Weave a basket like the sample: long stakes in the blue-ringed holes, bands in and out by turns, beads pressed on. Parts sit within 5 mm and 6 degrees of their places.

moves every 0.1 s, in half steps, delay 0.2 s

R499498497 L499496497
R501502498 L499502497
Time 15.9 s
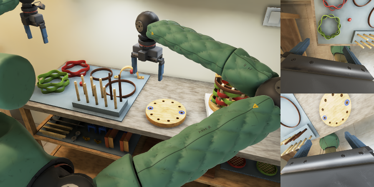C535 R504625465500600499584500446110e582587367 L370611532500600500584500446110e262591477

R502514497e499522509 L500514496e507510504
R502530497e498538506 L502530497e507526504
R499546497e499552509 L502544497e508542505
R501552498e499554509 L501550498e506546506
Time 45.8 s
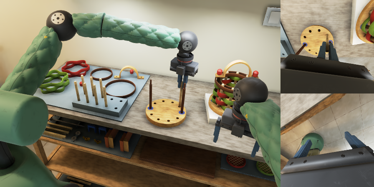C535 R573650388499600499584500446110e585643274 L544648477500600500584500446011e417576483

L498508499
L498508499
L497508498
L496508500e516510498
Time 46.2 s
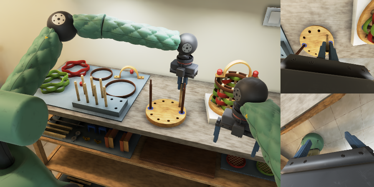C535 R573650388499600499584500446110e585643274 L544650477500600500584500446011e417577483

L497506501
L498504499
L498500499500500500517
hold
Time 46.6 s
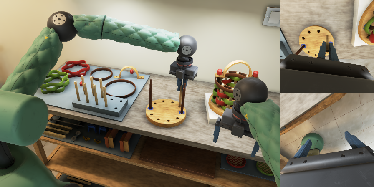C535 R573650388499600499584500446110e585643274 L544652477500600500584500446011e418577483

hold
hold
hold
hold
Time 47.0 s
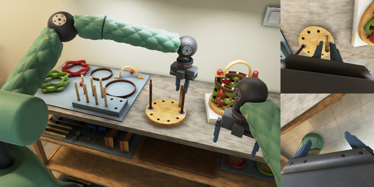C535 R573650388499600499584500446110e585643274 L544653477500600500584500446028e418577483

hold
hold
hold
hold
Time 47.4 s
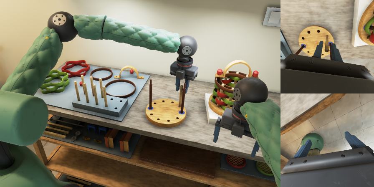C535 R573650388499600499584500446110e585643274 L544653477500600500584500446028e418577483

hold
hold
hold
hold
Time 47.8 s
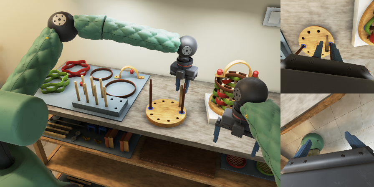C535 R573650388499600499584500446110e585643274 L544653477500600500584500446028e418577483

L496482500
L496462500
L496432500e509490487
L493416500e505482482
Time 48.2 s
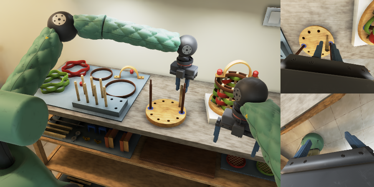C535 R573650388499600499584500446110e585643274 L543651477500600500584500446028e418577483

L478422505e492482490
L459450512500502500506e478490505
L431474522e451492521
L407490530500504500500e429494533
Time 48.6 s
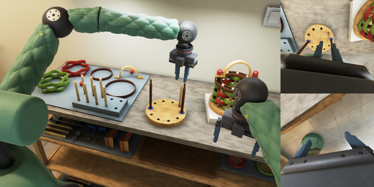C535 R573649388499600500584500446110e585643273 L541637478500600501584500446028e415572481

L393498533500504500500e416498538
L390500531500504500500e411498535
L387502524500504500500e408500531
L387502517499506502500e409502527
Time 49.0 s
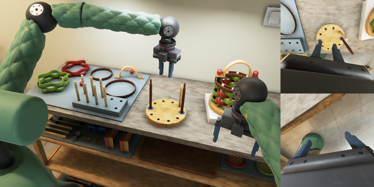C535 R573649388499600499584500446110e585643274 L522635484500600501583500444034e398569486

L384502511499506502500e404504524
L383502501e403504518
L383502489500504500500e403504514
L387500479500506500500e406504509
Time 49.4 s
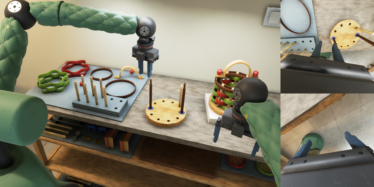C535 R573650388499600499584500446110e585643273 L499636487500600501581500441034e376567492

L387500472e406506506
L387502468499504502500e406508501
L392502464499504502500e413510499
L398504463499504502500e418514497
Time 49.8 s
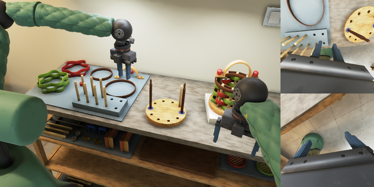C535 R573649388499600499584500446110e585643273 L476637483501600501579500438034e352568493

L420510470500504500500e436514499
L446516480
L475516491
L491514496
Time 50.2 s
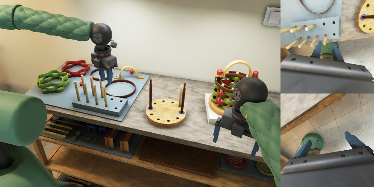C535 R573649388499600499584500446110e585643273 L458639477501600501577500436034e334570492

L497506501499500502500
hold
hold
hold
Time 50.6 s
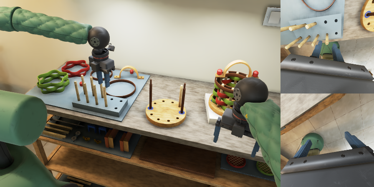C535 R573650388499600499584500446110e585643273 L456642476500600500577500436034e331571493

L498506499
L497518501
L497536501
L496544502e515514514
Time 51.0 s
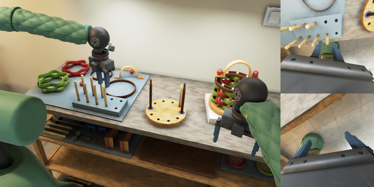C535 R573649388499600499584500446110e585643273 L456643476500600500577500436034e331571493

L497540501e514510511
L498524499e513506509
L498512499
hold
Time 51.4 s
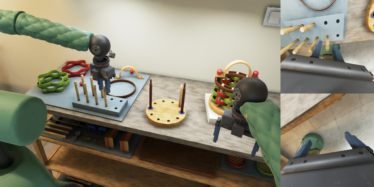C535 R573650388499600499584500446110e585643273 L456651476500600500577500436034e333573495

hold
L497498498500500500466
hold
hold
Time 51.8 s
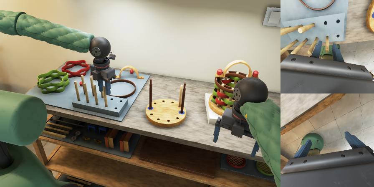C535 R573650388499600499584500446110e585643273 L456652476500600500577500436034e333574495

L497498501
hold
hold
hold
L498482499
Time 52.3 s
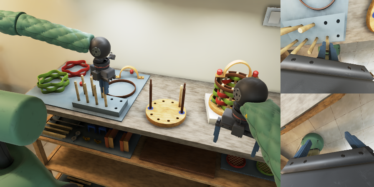C535 R573649388499600499584500446110e585643273 L456652476500600500577500436011e333574495

L498464499
L498438499e499486490
L497422501e498480484
L507420500e508478484
L519438503500498500500e525480490
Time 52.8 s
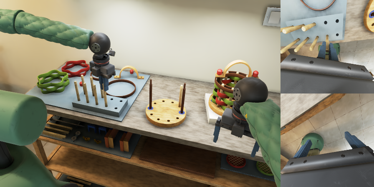C535 R573650388499600499584500446110e585643273 L456646476499600500577501436011e332572494

L543464507500494500500e553482496
L566484512500492500500e575484501
L586502518500490500500e597488505
L600506522501490498500e610492507
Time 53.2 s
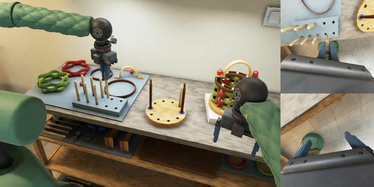C535 R573649388499600499584500446110e585643273 L461633477500600500578500437011e335567491

L603510521501488498500e613498506
L605512522501488498500e614502504
L602512523501488498500e613506502
L605512522501488498500e617510499
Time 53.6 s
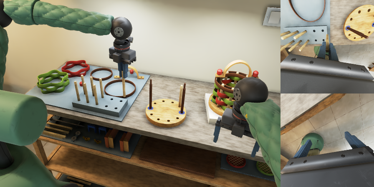C535 R573650388499600499584500446110e585643273 L481634481499600500582501443011e355565491

L604512520501488498500e616516497
L606512516501488498500e619518493
L607512512501488498500e619522489
L607510507501488498500e620524484
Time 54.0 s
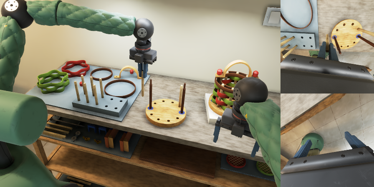C535 R573650388499600499584500446110e585643273 L502637486499600500587501451011e377566490

L603510500501488498500e615528481
L593510493501490498500e607528478
L569516492501492498500e585528483
L542518494e560526491
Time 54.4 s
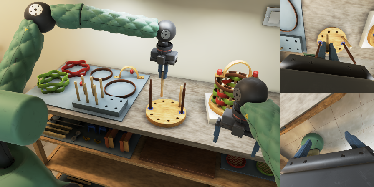C535 R573650388499600499584500446110e585643273 L525640487499600500591501458011e399569487

L517516496e536522499
L504512498e524518504
Le517514504
L496500500
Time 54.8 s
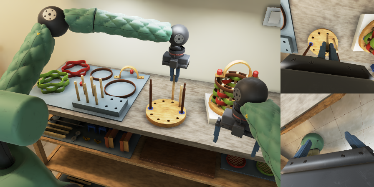C535 R573650388499600499584500446110e585643274 L536644486500600501592501462011e409573484

hold
hold
hold
L498500499
L498504499
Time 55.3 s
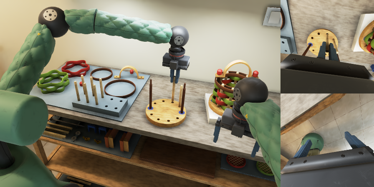C535 R573650388499600499584500446110e585643273 L536645486500600501592500462011e409573485

L498508499
L497508501
L497508501
L496508500
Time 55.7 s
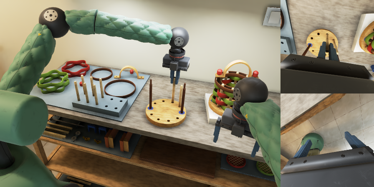C535 R573650388499600499584500446110e585643273 L536647486500600501592500462011e410573485

L497508498
L497508498
L498508499
L497508501e517512499
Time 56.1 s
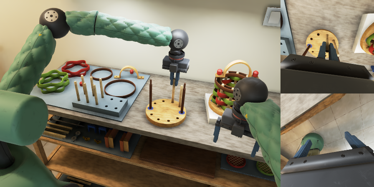C535 R573649388499600499584500446110e585643273 L536649486500600501592500462011e410574486

L497508501e517510499
L497508498
hold
L497502501500498500517
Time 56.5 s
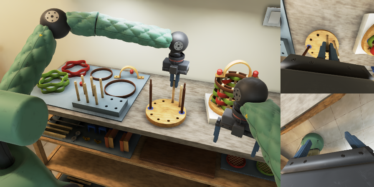C535 R573649388499600499584500446110e585643273 L536651486500600501592500462011e410575486

L497500501
hold
hold
hold
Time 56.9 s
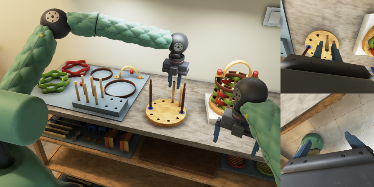C535 R573650388499600499584500446110e585643273 L536653486500600501593501462028e410575486

hold
hold
hold
hold
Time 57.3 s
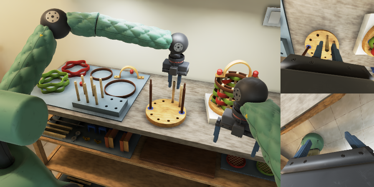C535 R573650388499600499584500446110e585643273 L536653486500600501593501462028e410575486

hold
hold
hold
hold
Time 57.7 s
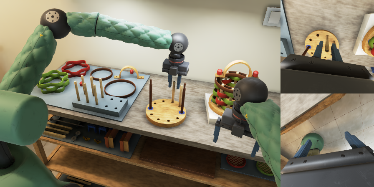C535 R573650388499600499584500446110e585643273 L536653486500600501593501462028e410575486

hold
hold
hold
L497480501
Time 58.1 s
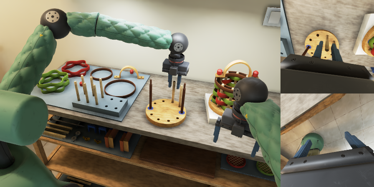C535 R573650388499600499584500446110e585643273 L536653486500600501593501462028e410575486

L497462501
L496434500e508490488
L492418497500502500500e504484483
L482418498e494482487
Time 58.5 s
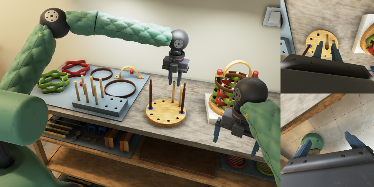C535 R573650388499600499584500446110e585643273 L536648486500600501593500462028e410574486

L466442502500504500500e482490498
L436472506500506500500e456492512
L412488510500508500506e433492523
L393496512498510499500e414494530
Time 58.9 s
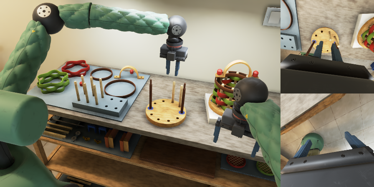C535 R573650388499600499584500446110e585643273 L531634486500600501592500460028e405569483

L386500510500512500500e408498531
L388504508500512500500e409504527
L388504508499512502500e407506526
L386502510499510502500e407510523
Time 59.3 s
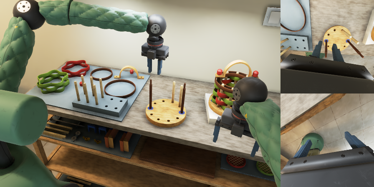C535 R573649388499600499584500446110e585643273 L510634489500600501589500453034e386566488

L384502511499510502500e403512521
L385504509500510500500e403516518
L384502511500512500500e400518514
L386502510499512502500e401524513
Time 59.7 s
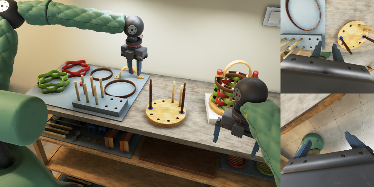C535 R573650388499600499584500446110e585643273 L487636491500600500585500447034e364567493

L386504510499512502500e401528510
L389504509499512502500e403530506
L392504509500510500500e407532504
L416510508500508500500e433530504
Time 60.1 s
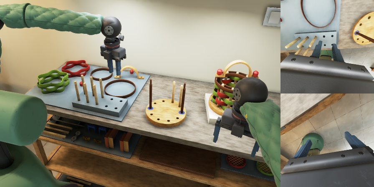C535 R573649388499600499584500446110e585643273 L464637493500600500580500440034e340571494

L445516505
L476518501
L493514500
hold
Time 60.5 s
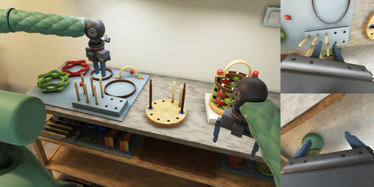C535 R573649388499600499584500446110e585643273 L449640494501600500577500436034e323577495

hold
L496496500
hold
L497500501
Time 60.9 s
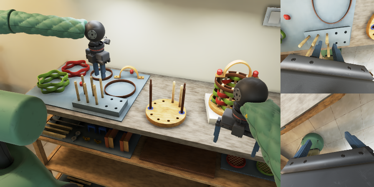C535 R573650388499600499584500446110e585643273 L449641494500600500577500436034e323578495

L498508499
L498518499
L496534500
L496544500e513512513
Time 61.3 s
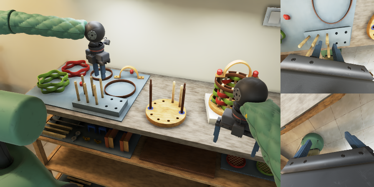C535 R573650388499600499584500446110e585643273 L449643494500600500577500436034e323578495

L497540501
L498526499
L498512499
hold
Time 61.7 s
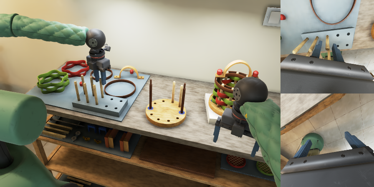C535 R573649388499600499584500446110e585643273 L449651495500600500577500436034e323580497

hold
L496498500500502500466
hold
L498498499500500500500
hold
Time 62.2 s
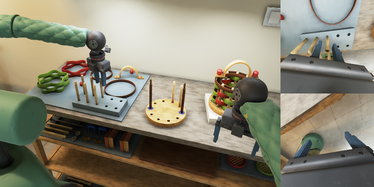C535 R573649388499600499584500446110e585643273 L449652494500600500577500436034e323581498

hold
hold
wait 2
L497482501
L497462501
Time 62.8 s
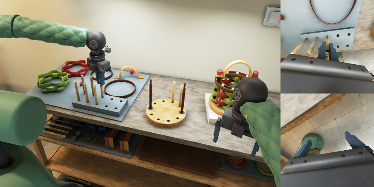C535 R573649388499600499584500446110e585643273 L449652494500600500577500436011e323581498

L498438499e506480487
L499424497e508474484
L510428492e519474486
L523444486
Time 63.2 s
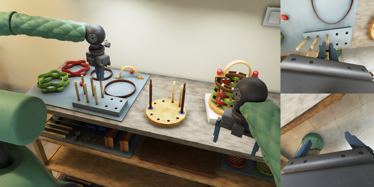C535 R573650388499600499584500446110e585643273 L449643495500600500577500436011e323579496

L550470475500498500500
L573488464500496500500e585470500
L587502454500496500500e603468500
L593506448500496500500e608470496
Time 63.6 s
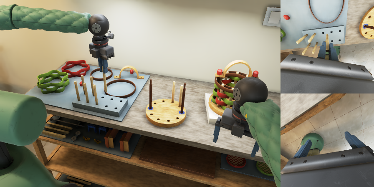C535 R573649388499600499584500446110e585643273 L457634491500600500577500437011e328573494

L595508445501496498500e613476494
L595506445501496498500e612480492
L593506444499496497500e612484489
L595508445498494499500e614488486
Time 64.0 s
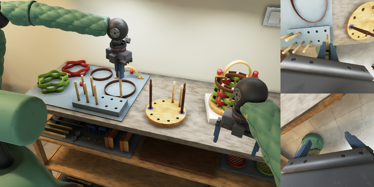C535 R573650388499600499584500446110e585643273 L476636480499600501579501439011e349566492

L594508446e615492484
L595506449501496498500e615496481
L598506451501496498500e617500478
L601508454501496498500e619506474
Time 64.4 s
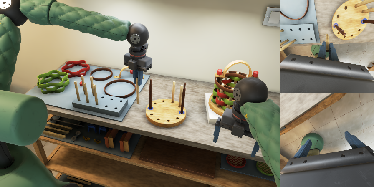C535 R573650388499600499584500446110e585643273 L496637469499600500581501441011e370563488

L602508461499496497500e617512473
L602506464499496497500e616516472
L602506471500494500500e614522471
L599508476e611528472
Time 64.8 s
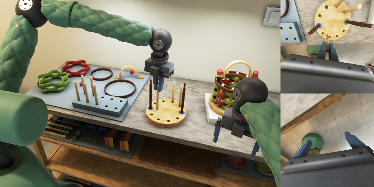C535 R573650388499600499584500446110e585643273 L518640460500600500583501444011e392562482

L572514487501498498500e584528480
L547518494e559526490
L517516499e534520498
L503512499
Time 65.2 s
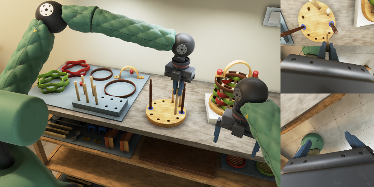C535 R573650388499600499584500446110e585643274 L536643456499600500584501446011e411566477

hold
L497500501
L498498499500498500500
hold
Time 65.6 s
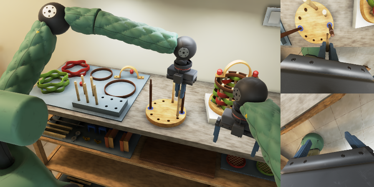C535 R573649388499600499584500446110e585643274 L538645456500600501584500446011e414567477

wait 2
L497500498
L497506498
L498508499
L497508501
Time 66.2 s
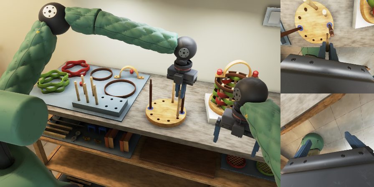C535 R573649388499600499584500446110e585643274 L538645456500600500585500447011e414567476

L497508501
L497508498
L497508498
L497508498
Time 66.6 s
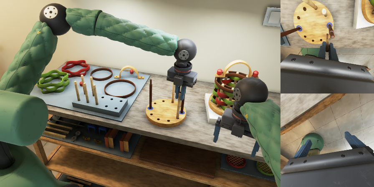C535 R573650388499600499584500446110e585643274 L538648456500600500585500447011e415568477

L497508501
L497508501
L497508501e516510498
L497506498
